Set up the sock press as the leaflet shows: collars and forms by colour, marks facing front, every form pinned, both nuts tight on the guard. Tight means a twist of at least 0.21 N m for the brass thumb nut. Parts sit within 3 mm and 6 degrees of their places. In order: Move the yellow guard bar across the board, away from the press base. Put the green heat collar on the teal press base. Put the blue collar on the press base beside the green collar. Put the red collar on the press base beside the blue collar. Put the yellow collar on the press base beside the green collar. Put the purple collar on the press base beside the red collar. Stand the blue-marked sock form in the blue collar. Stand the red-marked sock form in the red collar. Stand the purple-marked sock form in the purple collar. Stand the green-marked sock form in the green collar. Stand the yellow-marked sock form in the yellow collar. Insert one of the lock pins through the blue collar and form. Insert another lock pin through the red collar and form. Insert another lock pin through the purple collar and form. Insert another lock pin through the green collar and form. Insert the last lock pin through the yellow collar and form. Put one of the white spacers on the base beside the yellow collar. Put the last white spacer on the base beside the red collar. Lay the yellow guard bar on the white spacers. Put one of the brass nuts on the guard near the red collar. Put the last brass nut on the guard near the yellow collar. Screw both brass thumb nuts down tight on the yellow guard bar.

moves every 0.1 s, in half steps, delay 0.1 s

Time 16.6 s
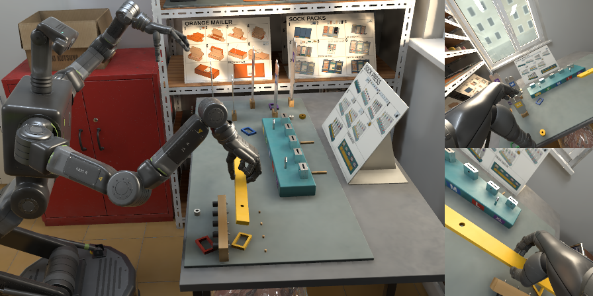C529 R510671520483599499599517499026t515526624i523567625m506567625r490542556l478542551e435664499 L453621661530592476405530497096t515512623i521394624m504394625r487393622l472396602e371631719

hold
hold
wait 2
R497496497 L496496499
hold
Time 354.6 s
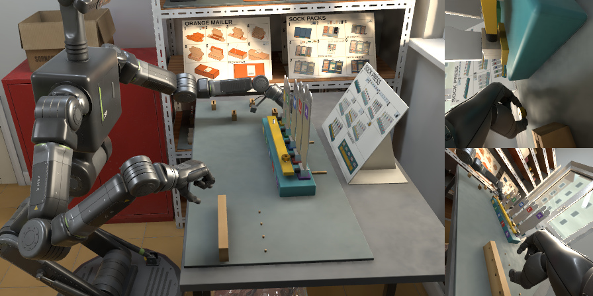C529 R485662489540589520556459572022t515521624i515573626m506543574r490540566l478539559e391671458 L579694668563567539447500585013t515473624i516435625m506456565r490460558l479460553e461659668

Lt500494499m500499499r500499499l500499499
L499500501
hold
Lr500498499
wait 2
L496472501
L487444501499502501500
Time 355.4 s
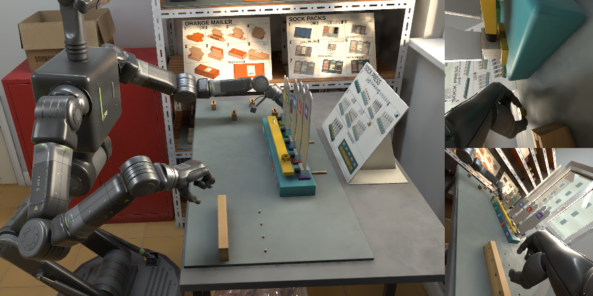C529 R485662489540589520556459572022t515521624i515573626m506543574r490540566l478539559e391671458 L579694668563567539447500585013t515473624i515435625m506455563r490457556l478458552e461659668

L459420498499506501500t501493499i501508498
L427418493497508506500t500496499i500505499m500501501r500500501
L398424487496510507500t500495499m500501502r500501502l501501501
L389430480493508510500t500494499i501506499
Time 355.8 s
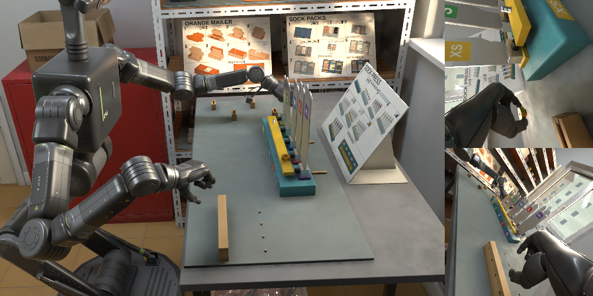C529 R486662489540590520556459572022t515521624i515573626m506543574r490540566l478539559e391671458 L573683668563568537450500586013t515473624i515435625m506455563r490457556l478458552e456659675

L389438463491504511500t500492499i501508498e438504554
L399440442493500510500t500492498i501509497m500499500r500499499l500499499e456504535
L422448411497496506500t500490498i501510497m500499499
L445458389503494500500t501489497i502511497r499499498
